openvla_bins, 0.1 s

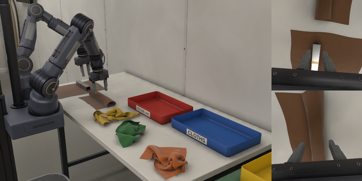R -212 -1 1951, 9 93 37, 83 -27 49, 62. L -326 -109 2110, 10 92 38, -83 29 -48, 30. Base. Camera 1504, -2 -94 -33

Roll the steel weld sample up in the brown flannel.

128 128 128 126 127 131 144 128 128 128 128 128 128 71 128 128 128
